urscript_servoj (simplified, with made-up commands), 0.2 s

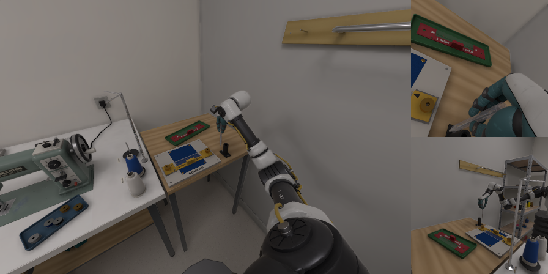R joints 34 50 98 40 -94 20, 503 -510 170, 0 0 -100, 95 -31 0, 2, tips 14 39 124, 23 56 126, 6 55 125, -10 43 56, -22 42 51. Torso joints 443. Base. Head -38 35. Camera 61 -61 566, 65 -50 -58, -61 -79 0
servoj([0.5885, 0.8791, 1.7136, 0.6940, -1.6464, 0.3477])
rq_move(249)
set_thumb([0.014, 0.039, 0.124])
set_index([0.023, 0.056, 0.126])
set_middle([0.006, 0.055, 0.125])
set_ring([-0.010, 0.043, 0.056])
set_little([-0.022, 0.042, 0.051])
set_torso([0.443])
set_base([0.000, 0.000, 0.0000])
set_head([-0.6568, 0.6094])

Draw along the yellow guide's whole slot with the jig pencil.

servoj([0.6341, 0.7091, 1.7748, 0.5634, -1.7466, 0.3160])
rq_move(255)
set_thumb([0.016, 0.053, 0.118])
set_index([0.022, 0.048, 0.122])
set_middle([0.006, 0.048, 0.121])
set_base([0.000, 0.000, 0.0002])
